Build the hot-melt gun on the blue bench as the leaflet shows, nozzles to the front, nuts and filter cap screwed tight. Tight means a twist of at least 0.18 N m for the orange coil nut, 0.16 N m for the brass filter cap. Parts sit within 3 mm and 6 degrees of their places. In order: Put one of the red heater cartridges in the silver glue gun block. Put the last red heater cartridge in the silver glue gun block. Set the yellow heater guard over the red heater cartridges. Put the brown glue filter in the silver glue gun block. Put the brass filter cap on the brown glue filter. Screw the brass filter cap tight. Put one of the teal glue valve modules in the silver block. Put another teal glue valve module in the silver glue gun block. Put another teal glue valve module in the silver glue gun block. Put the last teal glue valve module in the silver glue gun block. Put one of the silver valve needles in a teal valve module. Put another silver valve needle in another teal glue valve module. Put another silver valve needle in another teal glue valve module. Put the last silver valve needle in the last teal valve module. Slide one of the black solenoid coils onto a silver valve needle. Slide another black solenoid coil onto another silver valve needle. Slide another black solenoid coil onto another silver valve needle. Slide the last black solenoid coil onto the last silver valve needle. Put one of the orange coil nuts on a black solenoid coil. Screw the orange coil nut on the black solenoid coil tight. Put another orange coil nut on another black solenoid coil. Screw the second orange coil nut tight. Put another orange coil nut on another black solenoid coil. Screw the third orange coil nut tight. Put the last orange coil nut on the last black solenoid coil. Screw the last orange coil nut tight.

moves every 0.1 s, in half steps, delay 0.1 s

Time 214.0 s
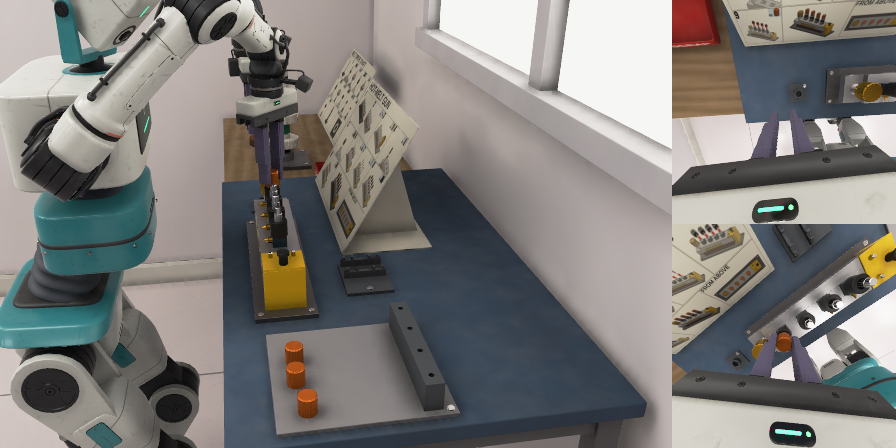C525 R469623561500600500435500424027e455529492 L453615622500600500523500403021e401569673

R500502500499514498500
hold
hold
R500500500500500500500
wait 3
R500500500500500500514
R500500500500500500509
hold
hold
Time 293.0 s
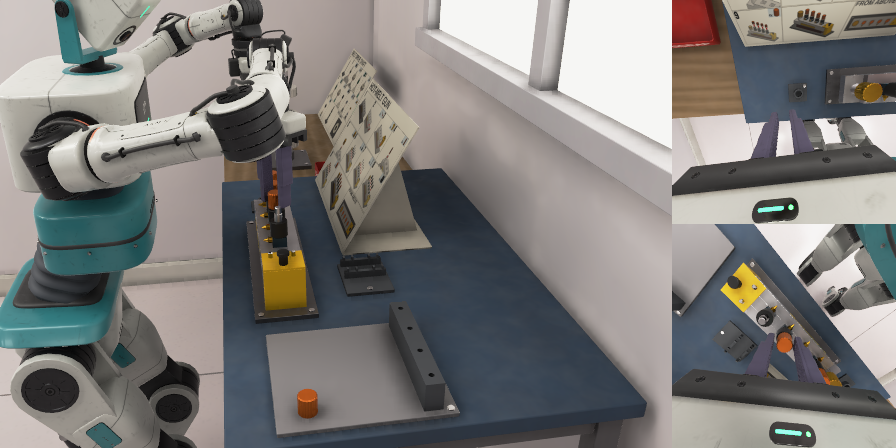C525 R473623534500600500426500568036e471563459 L453616622500600500523500403021e401569673

hold
hold
hold
R500500500500512500500
R500500500500540500500
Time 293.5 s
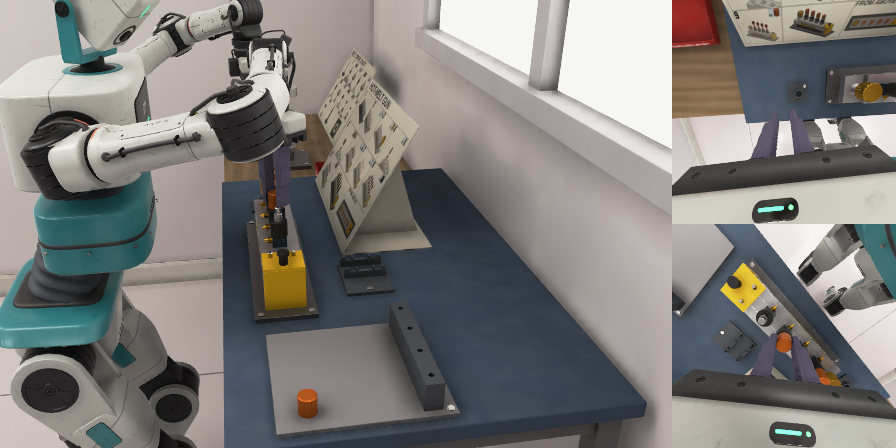C525 R473623534500600500427500569027e471563459 L453616622500600500523500403021e401569673

R500500500500566500500
R500500500500586500500e493480498
R500500500500598500500
R500500500500602500500
R502500499500602500500e494480500
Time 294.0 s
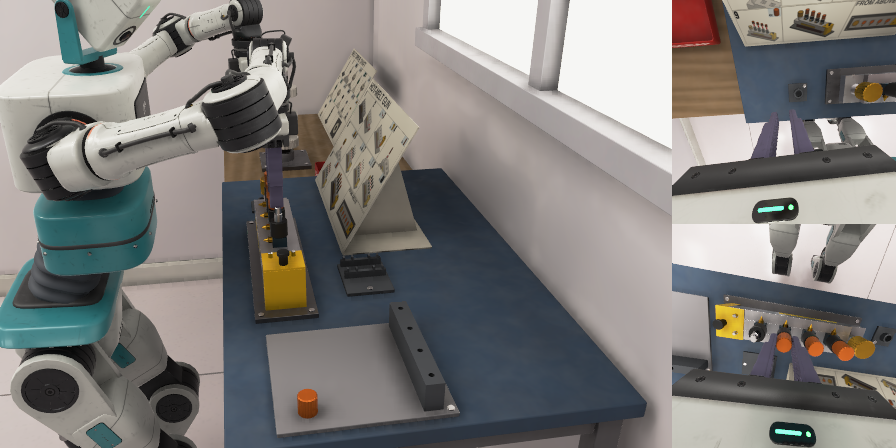C525 R473623534500600500494500600027e470559459 L453616622500600500523500403021e401569673

R502500499499600498500
R500500500499600498500e492478501
R502500499499602498500
R502500499500602500500e490476501
R502500499500600500500
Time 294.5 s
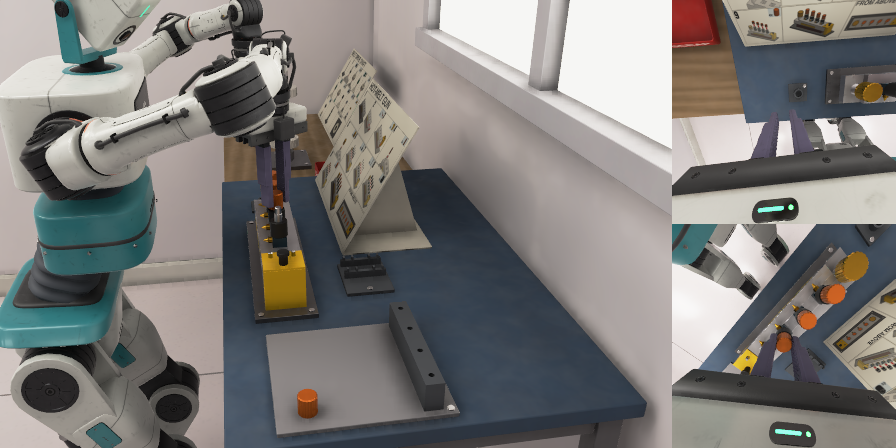C525 R473623534499600500579501561027e468554459 L453616622500600500523500403021e401569673

R502500499499600498500
R502500499499602498500e488474502
R502500499499602498500
R502500499499602498500e487474504
R502500499499600498500
